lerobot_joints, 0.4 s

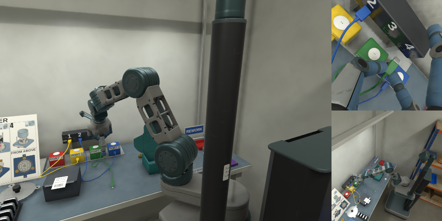R joints -41 9 23 99 23 26 107, 687 281 126, 58 -5 -81, -2 -100 4, 8, tips 0 -12 157, 97 0 156, 0 16 158, -97 0 156. Torso joints 570. Base. Camera -309 400 543, 86 -44 -27, -45 -89 0
{"j1.pos": -40.9, "j2.pos": 8.9, "j3.pos": 23.4, "j4.pos": 98.9, "j5.pos": 22.7, "j6.pos": 25.7, "j7.pos": 106.6, "grip.pos": 5, "thumb_x.pos": 0.0, "thumb_y.pos": -11.6, "thumb_z.pos": 157.1, "index_x.pos": 97.3, "index_y.pos": 0.0, "index_z.pos": 155.9, "middle_x.pos": 0.0, "middle_y.pos": 15.7, "middle_z.pos": 157.9, "ring_x.pos": -97.0, "ring_y.pos": 0.0, "ring_z.pos": 155.9, "t1.pos": 570.0, "forward.pos": 0.0, "left.pos": 0.0, "turn_left.pos": 0.0}

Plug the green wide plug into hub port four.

{"j1.pos": -40.1, "j2.pos": 8.7, "j3.pos": 26.6, "j4.pos": 96.8, "j5.pos": 22.1, "j6.pos": 24.6, "j7.pos": 106.6, "grip.pos": 0, "thumb_x.pos": 0.0, "thumb_y.pos": 23.4, "thumb_z.pos": 129.2, "index_x.pos": 97.2, "index_y.pos": 0.0, "index_z.pos": 155.9, "middle_x.pos": 0.0, "middle_y.pos": -35.3, "middle_z.pos": 109.8, "ring_x.pos": -97.0, "ring_y.pos": 0.0, "ring_z.pos": 155.8, "t1.pos": 570.1, "forward.pos": 0.0, "left.pos": 0.0, "turn_left.pos": 0.0}
